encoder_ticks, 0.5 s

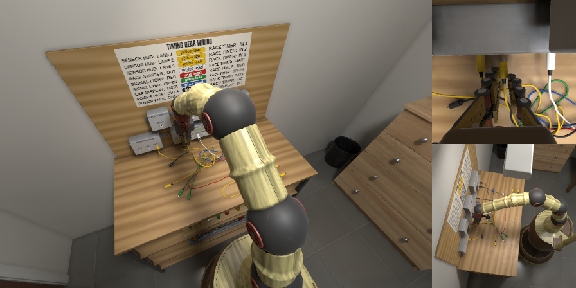R joints -7 20 26 79 -1 46 7, 706 75 74, 16 0 -99, 2 -100 0, 12. Torso joints 66. Base. Head -22 48. Camera 52 163 776, 62 -25 -74, -37 -93 0
1972,2278,2341,2943,2031,2570,2124,12,66,0,0,2048,1801,2592

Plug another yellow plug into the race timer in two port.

1973,2288,2338,2931,2034,2570,2120,0,66,0,0,2048,1803,2592
